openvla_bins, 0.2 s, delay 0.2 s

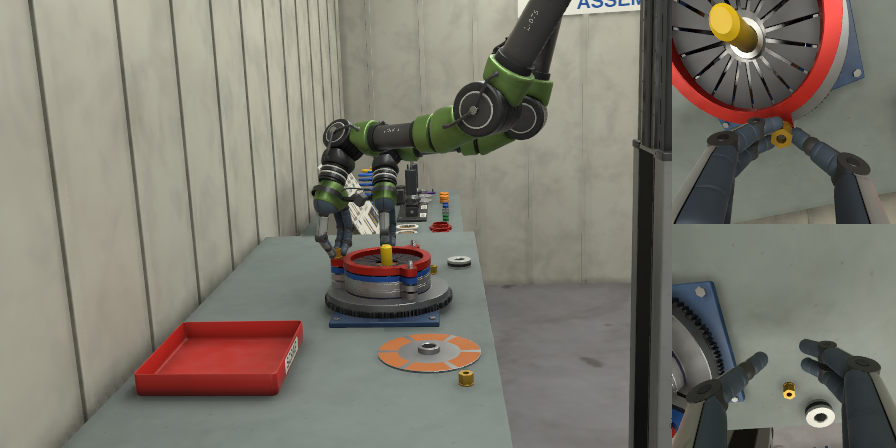R 125 48 1903, 6 98 20, 13 -21 97, 34, tips 0 -26 146, 12 25 146, -12 26 146. L 0 55 1670, 10 96 25, -58 26 -77, 9, tips 0 14 144, 12 -10 145, -12 -15 146. Base. Camera 519, -6 -98 -20

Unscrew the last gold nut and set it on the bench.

128 128 128 128 128 128 69 128 128 128 128 128 128 128 128 128 128 128 128 124 44 110 0 128 128 129 128 128 128 128 129 127 128 128 128
